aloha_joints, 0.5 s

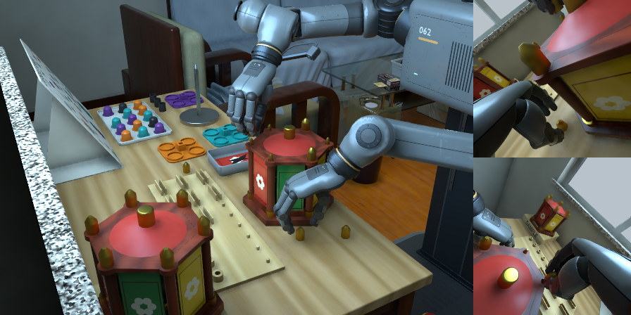R joints 70 51 -47 89 -115 69 -155, 637 -47 188, 9 3 -100, 91 40 9, 6, tips 17 36 123, 24 58 124, 6 60 126, -13 53 121. L joints 47 57 -54 110 47 -56 38, 626 114 47, 7 -3 -100, -89 45 -7, 36, tips 17 -21 124, 26 -73 125, 6 -73 125, -15 -72 121. Torso joints 499. Base. Camera 1121 754 627, -42 -77 -48, -87 50 -3
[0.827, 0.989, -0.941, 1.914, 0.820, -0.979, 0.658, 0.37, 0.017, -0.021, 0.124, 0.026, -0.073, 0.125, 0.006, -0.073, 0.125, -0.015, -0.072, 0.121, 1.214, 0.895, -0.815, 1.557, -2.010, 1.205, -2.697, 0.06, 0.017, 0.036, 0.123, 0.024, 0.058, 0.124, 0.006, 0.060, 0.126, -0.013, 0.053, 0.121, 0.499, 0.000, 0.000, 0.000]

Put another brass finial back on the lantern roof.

[0.792, 0.966, -0.961, 1.887, 0.770, -0.941, 0.661, 0.20, 0.017, -0.030, 0.124, 0.024, -0.062, 0.125, 0.006, -0.064, 0.125, -0.015, -0.064, 0.121, 1.223, 0.880, -0.839, 1.551, -2.032, 1.221, -2.683, 0.00, 0.022, 0.068, 0.107, 0.024, 0.040, 0.116, 0.006, 0.043, 0.116, -0.014, 0.054, 0.121, 0.499, 0.000, 0.000, 0.000]
